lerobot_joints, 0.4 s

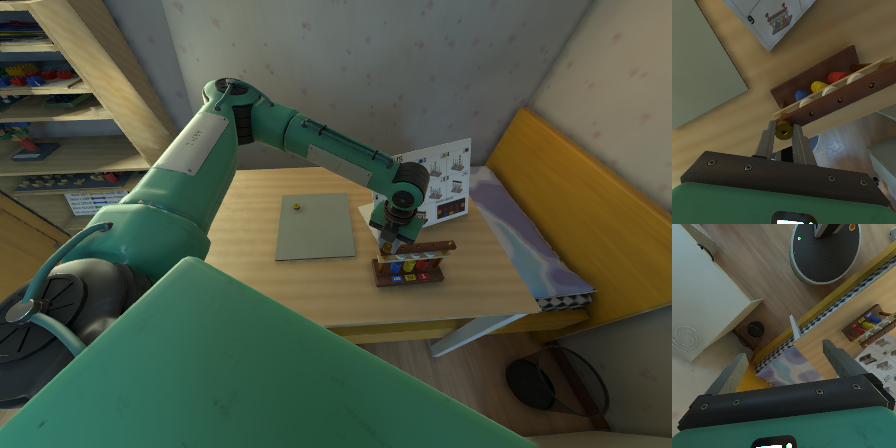R joints 7 112 20 121 -57 100 -144, 375 -418 463, 0 0 -100, 0 100 0, 110. L joints 94 28 -104 115 88 -78 -99, 476 60 165, 0 0 -100, -11 -99 0, 24. Torso joints 677. Base. Head 27 51. Camera 122 33 662, 56 29 -78, 45 -89 0
{"right_j1.pos": 7.2, "right_j2.pos": 112.3, "right_j3.pos": 19.8, "right_j4.pos": 120.5, "right_j5.pos": -56.6, "right_j6.pos": 100.2, "right_j7.pos": -143.9, "right_grip.pos": 100, "left_j1.pos": 93.7, "left_j2.pos": 27.8, "left_j3.pos": -104.0, "left_j4.pos": 114.7, "left_j5.pos": 87.7, "left_j6.pos": -77.7, "left_j7.pos": -99.3, "left_grip.pos": 22, "t1.pos": 676.9, "forward.pos": 0.0, "left.pos": 0.0, "turn_left.pos": 0.0, "pan.pos": 26.9, "tilt.pos": 50.9}

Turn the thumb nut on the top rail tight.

{"right_j1.pos": 7.2, "right_j2.pos": 112.6, "right_j3.pos": 20.0, "right_j4.pos": 120.3, "right_j5.pos": -56.3, "right_j6.pos": 100.3, "right_j7.pos": -144.0, "right_grip.pos": 100, "left_j1.pos": 94.3, "left_j2.pos": 27.8, "left_j3.pos": -104.5, "left_j4.pos": 115.1, "left_j5.pos": 87.9, "left_j6.pos": -77.2, "left_j7.pos": -147.3, "left_grip.pos": 0, "t1.pos": 674.6, "forward.pos": -0.1, "left.pos": 0.1, "turn_left.pos": 0.0, "pan.pos": 26.7, "tilt.pos": 50.9}
